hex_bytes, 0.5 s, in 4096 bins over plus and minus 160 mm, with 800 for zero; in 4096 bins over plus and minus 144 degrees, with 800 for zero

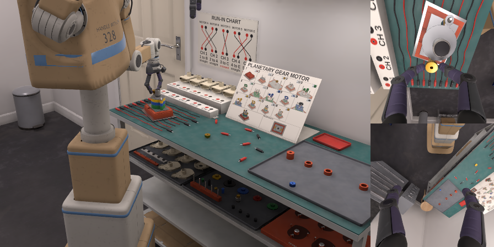R 29 170 1197, 0 100 0, 14 0 99, 126, tips 0 -74 146, 0 74 147. L -167 688 2012, -1 100 1, -67 0 -74, 28, tips 0 22 146, 0 -22 146. Base. Camera 809, 0 40 92, 100 1 0

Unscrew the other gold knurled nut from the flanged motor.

8008008008008008000008008008008008008007FB7F97F78017FFB90C3080081E801800800800800800800
